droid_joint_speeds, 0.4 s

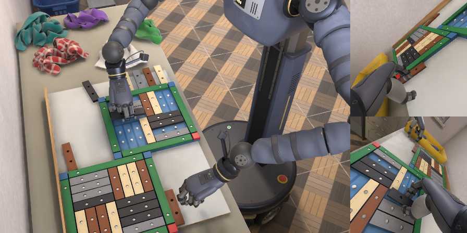R joints 38 36 -55 88 69 -59 -36, 511 -123 795, -2 -6 -100, 33 94 -6, 23, tips 15 27 124, 23 64 125, 6 64 125, -10 43 56, -22 42 51. L joints 46 63 -81 100 30 -27 47, 521 289 795, 9 -4 -99, -94 32 -10, 36, tips 15 -21 124, 24 -72 125, 6 -72 125, -10 -40 66, -21 -39 59. Torso joints 735. Base. Camera 909 758 1810, -38 -56 -74, -83 56 0

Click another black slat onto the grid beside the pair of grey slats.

[0.01, -0.03, -0.01, -0.06, 0.05, -0.01, -0.12, 0.92, -0.001, -0.003, 0.001, 0.000, 0.000, 0.000, 0.000, 0.000, 0.000, 0.000, 0.000, 0.000, 0.000, 0.000, 0.000, -0.06, 0.00, 0.05, -0.01, -0.10, -0.02, 0.10, 0.63, 0.000, 0.000, 0.000, 0.000, 0.000, 0.000, 0.000, 0.000, 0.000, 0.000, 0.000, 0.000, 0.000, 0.000, 0.000, 0.000, 0.000, 0.000, 0.000]
